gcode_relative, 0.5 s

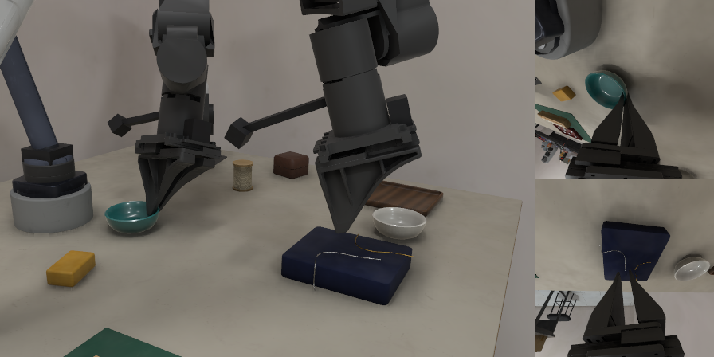R 391 -22 66, 30 3 -95, -12 99 -1, 15. L 127 42 22, 5 -37 -93, 49 82 -30, 4. Camera 462 -525 267, -28 91 -30, 95 30 3

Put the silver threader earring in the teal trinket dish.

T1 G91 G1 X5.5 Y5.6 Z-25.0 A1.1 B-1.2 C4.0 S15.0
T2 G91 G1 X-4.1 Y7.1 Z49.0 A2.0 B0.6 C0.4 S0.0
